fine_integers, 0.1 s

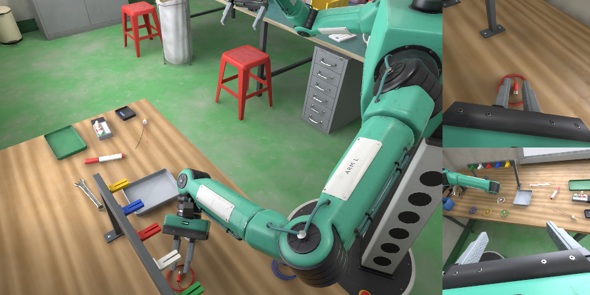R 556 -69 402, 14 79 -59, 97 -22 -7, 110. L 483 601 39, -13 79 -60, 99 15 -1, 22. Camera 239 944 785, 27 -70 -66, -94 -35 -1
55604,-6936,40222,-18715,-14463,-8831,11000,48339,60056,3868,-15191,-17597,-7510,2226

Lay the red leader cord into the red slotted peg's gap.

55602,-6937,40240,-18706,-14462,-8843,11000,48488,60827,2544,-14780,-17871,-7291,1804
